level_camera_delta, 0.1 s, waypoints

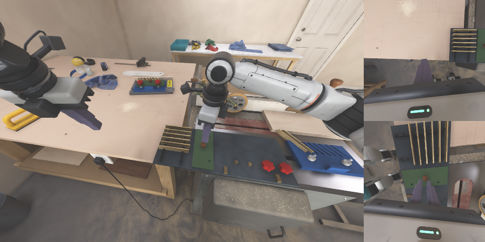R 92 368 294, 1 100 0, 39 0 92, 15. L -260 264 255, 0 95 31, 100 0 0, 0. Base. Head 0 44. Camera 1377, 0 69 72, 100 0 0

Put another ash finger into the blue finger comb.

R393501492500476501500 L500500500500500500501 B500500500 E505499
